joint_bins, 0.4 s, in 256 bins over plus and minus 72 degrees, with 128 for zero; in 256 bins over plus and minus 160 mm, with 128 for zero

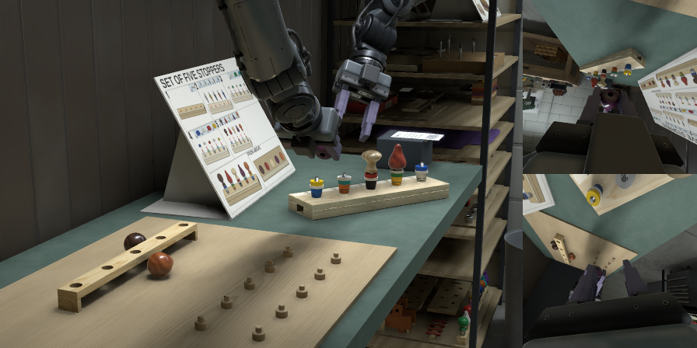R joints 79 35 -106 98 -39 17 13, 424 -13 176, -19 63 -75, -67 -65 -37, 46. L joints 72 58 -118 114 -2 2 -124, 406 95 155, 24 -79 -57, 95 30 0, 34. Torso joints 688. Base. Camera -398 1196 439, 63 -74 -23, -76 -65 -1

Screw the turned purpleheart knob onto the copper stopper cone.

129 123 120 124 148 138 76 126 128 128 128 128 128 128 128 0 128 128 128 128
